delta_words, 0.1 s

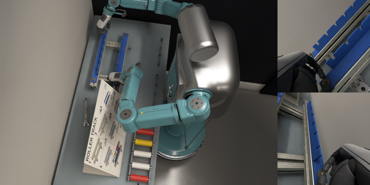R -148 1507 1097, 1 100 1, -73 2 -68, 1, tips 18 35 106, 18 58 107, 7 44 71. L -62 1506 747, 1 100 0, 97 -1 -24, 9, tips 18 -29 107, 19 -62 108, 7 -44 64. Base. Camera 2365, 4 91 42, 100 -4 0

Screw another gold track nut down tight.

R right 1 cw 28 close 1t501512494i502488494m500500498 L right 1 up 1 near 1 ccw 28 close 1t500499500i499499500m500500506 B500500500
